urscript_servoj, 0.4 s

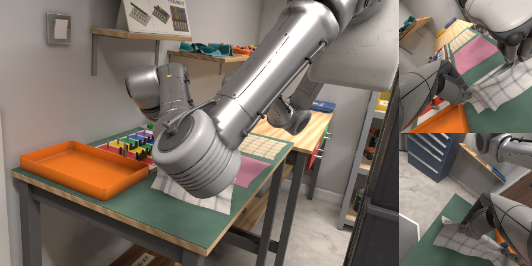R joints 18 11 -70 123 26 -80 -5, 294 133 94, 0 0 -100, 0 100 0, 0, tips 17 38 135, 18 53 134, 7 49 68, -11 47 60. L joints 16 41 -37 123 65 -74 -35, 446 137 95, 0 0 -100, 0 100 0, 0, tips 17 -42 134, 18 -58 135, 7 -48 68, -11 -46 60. Torso joints 857. Base. Camera 12 886 434, 40 -87 -29, -89 -45 11
servoj([0.3059, 0.1936, -1.2152, 2.1533, 0.4470, -1.3879, -0.0850]) # right
rq_move(255) # right
set_thumb([0.017, 0.038, 0.135]) # right
set_index([0.018, 0.053, 0.134]) # right
set_middle([0.007, 0.049, 0.068]) # right
set_ring([-0.011, 0.047, 0.060]) # right
servoj([0.2859, 0.7131, -0.6513, 2.1539, 1.1263, -1.2889, -0.6118]) # left
rq_move(255) # left
set_thumb([0.017, -0.042, 0.134]) # left
set_index([0.018, -0.058, 0.135]) # left
set_middle([0.007, -0.048, 0.068]) # left
set_ring([-0.011, -0.046, 0.060]) # left
set_torso([0.857])
set_base([0.000, 0.000, 0.0000])

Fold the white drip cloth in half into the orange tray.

servoj([0.3533, 0.1696, -1.1861, 2.2253, 0.4771, -1.4829, -0.0377]) # right
set_thumb([0.021, 0.069, 0.122]) # right
set_index([0.024, 0.029, 0.121]) # right
set_middle([0.007, 0.048, 0.068]) # right
servoj([0.3269, 0.7287, -0.6082, 2.2162, 1.1741, -1.3496, -0.5449]) # left
set_thumb([0.020, -0.068, 0.122]) # left
set_index([0.023, -0.033, 0.122]) # left
set_base([0.000, 0.000, 0.0001])
